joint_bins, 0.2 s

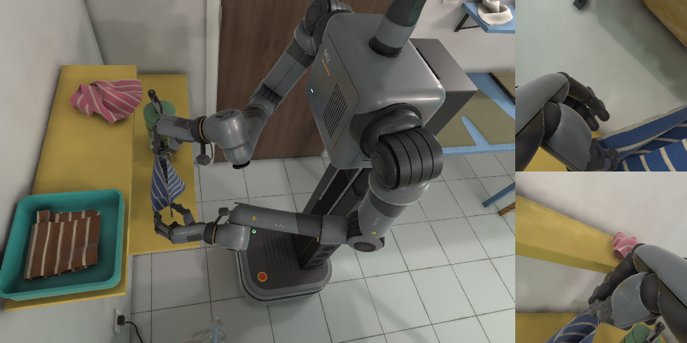R joints 21 6 -52 108 -40 -102 81, 526 -19 357, 40 -6 -92, 77 -53 37, 0, tips 19 41 124, 24 51 125, 6 39 120, -14 43 56. L joints -14 8 -27 92 29 6 56, 529 62 161, 52 -84 -18, -85 -53 0, 36, tips 17 -19 124, 26 -72 125, 6 -69 125, -13 -40 67. Torso joints 817. Base. Camera 456 503 1026, -21 -53 -82, -97 18 14

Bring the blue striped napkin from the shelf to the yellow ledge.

128 128 128 128 128 128 128 0 128 128 128 128 128 128 128 128 128 128 128 128 128 128 128 128 128 128 128 68 128 125 128 128 132 128 128 131 128 128 128 128 128 128 128 128
